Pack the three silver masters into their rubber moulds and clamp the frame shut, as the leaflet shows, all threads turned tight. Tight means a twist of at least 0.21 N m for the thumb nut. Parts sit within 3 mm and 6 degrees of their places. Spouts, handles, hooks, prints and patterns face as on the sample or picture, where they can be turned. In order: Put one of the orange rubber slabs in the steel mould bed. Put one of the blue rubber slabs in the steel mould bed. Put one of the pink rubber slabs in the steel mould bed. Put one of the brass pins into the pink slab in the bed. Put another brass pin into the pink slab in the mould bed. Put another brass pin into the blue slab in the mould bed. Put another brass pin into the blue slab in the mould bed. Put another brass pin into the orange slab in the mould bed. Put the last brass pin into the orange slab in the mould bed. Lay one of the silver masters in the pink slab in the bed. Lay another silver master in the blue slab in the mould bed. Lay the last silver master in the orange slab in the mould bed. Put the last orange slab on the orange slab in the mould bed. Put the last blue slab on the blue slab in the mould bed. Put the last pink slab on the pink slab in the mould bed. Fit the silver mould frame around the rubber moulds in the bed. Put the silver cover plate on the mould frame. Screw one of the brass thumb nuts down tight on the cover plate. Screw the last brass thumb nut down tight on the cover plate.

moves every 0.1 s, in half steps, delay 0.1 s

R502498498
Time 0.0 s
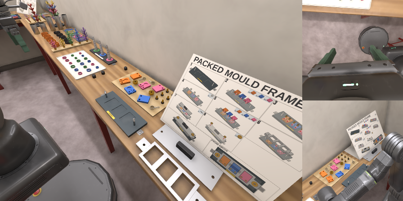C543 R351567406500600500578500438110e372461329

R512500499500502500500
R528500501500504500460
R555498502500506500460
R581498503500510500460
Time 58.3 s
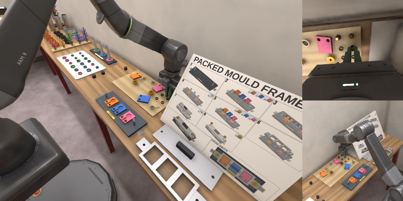C543 R524613377500600499568500427008e456497349

R469460489
R441456478
R416466471
R400482467
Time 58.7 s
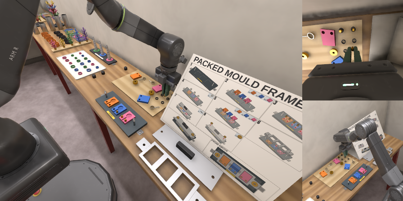C543 R518606374500600500568500427008e450490346

R393492464
R391496464
R393498464
R393498464
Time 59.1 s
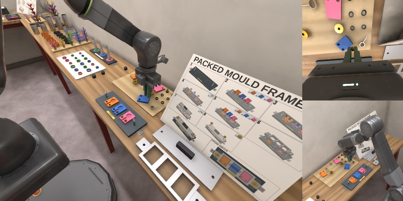C543 R495604367500600500568500427008e437478341

R395500464
R399502465
R414504471
R431506476
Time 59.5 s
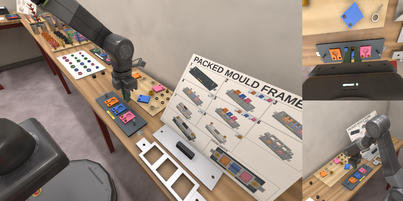C543 R473604359500600500568500427008e425470336

R452508483
R469508489
R483512494
R492516497
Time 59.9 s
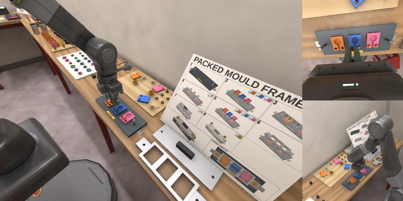C543 R462606355500600500568500427008e420467335

R496512500
R498506500
hold
hold
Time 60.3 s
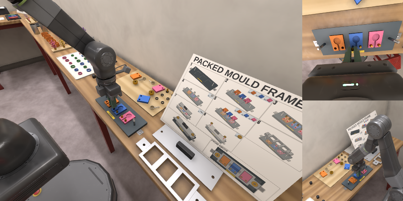C543 R461608355500600499568500427008e421468336

hold
R500504498
R500512498
R500516498
R498514500
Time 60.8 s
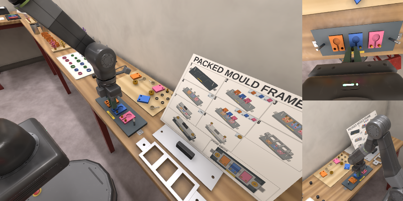C543 R461610355500600500568500427008e422469337

R498516500
R498514500
R500512498
hold
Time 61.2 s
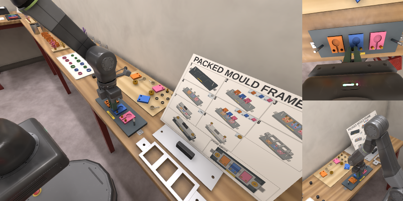C543 R461612355500600500568500427008e424470339

hold
R498502498
R498500498500500500510
R500498498500500500508
hold
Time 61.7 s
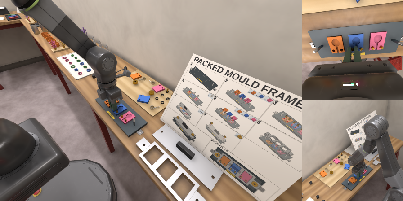C543 R461612355500600500568500427008e424470339

R498498500
hold
hold
hold
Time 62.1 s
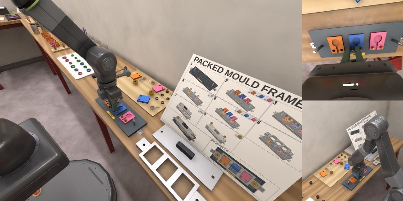C543 R461612355500600500568500427016e424470339

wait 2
R500490498
R502478500500500500503
R519464510
R541456524
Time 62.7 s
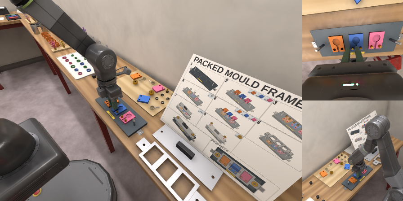C543 R461609355500600500568500427016e422469338

R564462535
R579476543
R588488548
R590494550
